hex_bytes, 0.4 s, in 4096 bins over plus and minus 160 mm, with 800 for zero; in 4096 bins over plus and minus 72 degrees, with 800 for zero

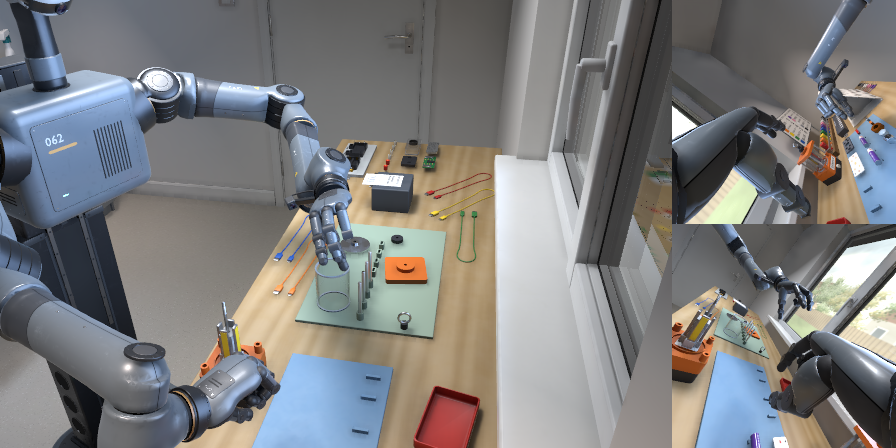R -135 619 587, 31 87 39, 55 -50 67, 18, tips 17 23 123, 26 70 125, 6 44 75, -13 40 67. L -15 521 796, 25 70 -67, 17 65 74, 96, tips 17 13 122, 29 -106 123, 6 -107 125, -13 -40 67. Base. Camera 797, -2 49 87, 100 3 0

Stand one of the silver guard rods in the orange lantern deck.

800800800800800800D0580080080080080080080080080080080080064FDE78A855080F536000800800800800800800800800800800800800800800800
